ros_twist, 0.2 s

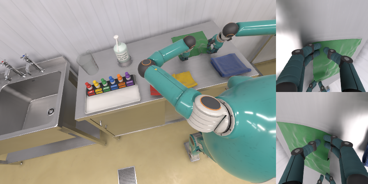R 553 -95 921, 42 5 -90, -91 3 -42, 7, tips 0 -12 146, 12 12 147, -12 13 147. L 556 99 920, 46 -9 -89, 89 4 45, 6, tips 0 12 146, 12 -10 146, -12 -12 147. Base. Camera -119 417 1665, 53 6 -85, -18 -97 -18

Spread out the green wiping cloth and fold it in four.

right_twist: {linear: {x: -0.041, y: 0.011, z: -0.003}, angular: {x: 0.00, y: 0.00, z: 0.00}}
right_gripper: {position: 0.020}
right_thumb: {thumb_x: 0.000, thumb_y: 0.000, thumb_z: 0.000}
right_index: {index_x: 0.000, index_y: 0.000, index_z: 0.000}
right_middle: {middle_x: 0.000, middle_y: -0.008, middle_z: -0.005}
left_twist: {linear: {x: -0.045, y: 0.031, z: 0.001}, angular: {x: 0.00, y: 0.00, z: 0.00}}
left_gripper: {position: 0.022}
left_thumb: {thumb_x: 0.000, thumb_y: 0.000, thumb_z: 0.000}
left_index: {index_x: 0.000, index_y: 0.000, index_z: 0.000}
left_middle: {middle_x: 0.000, middle_y: 0.005, middle_z: 0.000}
cmd_vel: {linear: {x: 0.000, y: 0.000}, angular: {z: 0.00}}
